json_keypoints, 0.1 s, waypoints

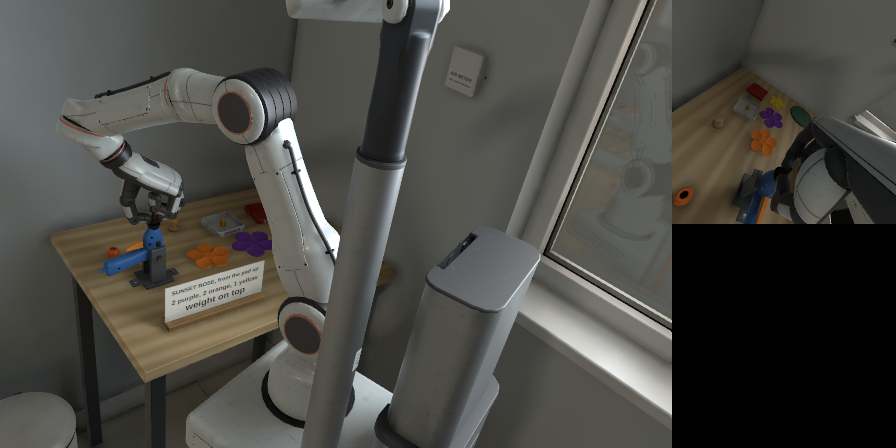R 577 -85 155, 0 0 -100, -42 -91 0, 0, tips 24 50 154, 26 81 156, 9 62 91, -14 59 81, -31 59 73. Base. Camera -293 641 859, 42 -75 -50, -81 -56 16
{"arm": {"points": [576.9, -86.0, 275.3, 581.0, -76.3, 155.4, 572.6, -94.6, 155.3], "thumb": [24.4, 50.5, 153.7], "index": [25.6, 81.5, 156.3], "middle": [9.4, 62.3, 90.8], "ring": [-13.7, 58.6, 81.2], "little": [-30.8, 58.6, 73.4]}, "base": [0.0, 0.0, 0.000]}

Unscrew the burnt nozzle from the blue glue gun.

{"arm": {"points": [577.3, -89.5, 273.8, 573.1, -80.1, 153.8, 580.8, -98.6, 153.8], "thumb": [26.4, 64.1, 147.5], "index": [29.1, 66.9, 149.0], "middle": [9.4, 64.3, 88.8], "ring": [-14.7, 60.6, 79.2], "little": [-30.4, 58.7, 73.0]}, "base": [0.2, -0.6, 0.001]}
